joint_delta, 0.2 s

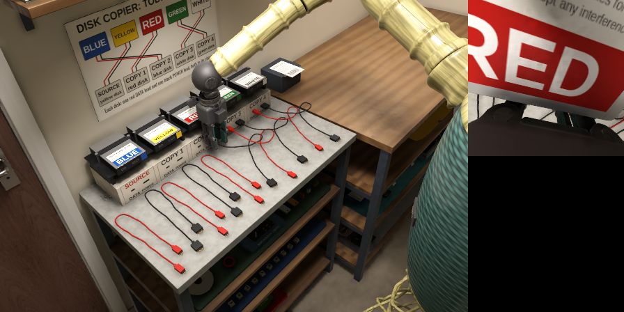R joints 120 41 41 98 -70 -62 67, 778 -295 53, 0 -3 -100, -41 -91 3, 31. Torso joints 580. Camera 310 626 861, 31 -69 -65, -93 -35 -7

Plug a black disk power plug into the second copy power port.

R500500500500501500500502
